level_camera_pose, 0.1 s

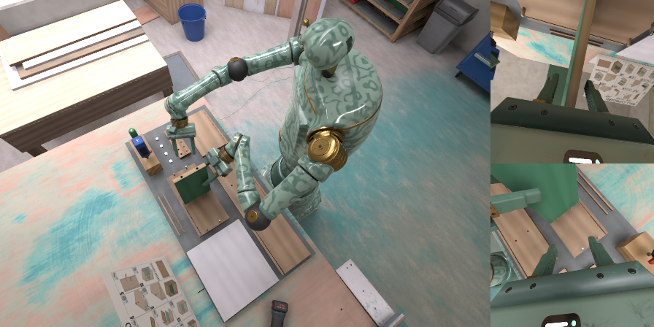R -217 999 550, 9 82 -57, -99 0 -14, 60. L -137 987 428, -72 51 -47, 55 0 -83, 50. Base. Camera 1183, 3 89 45, 100 -4 0
R446750387509582443401500486060 L466747357428551453555500417050 B500500500

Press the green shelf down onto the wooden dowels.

L467740359427549453554500416050
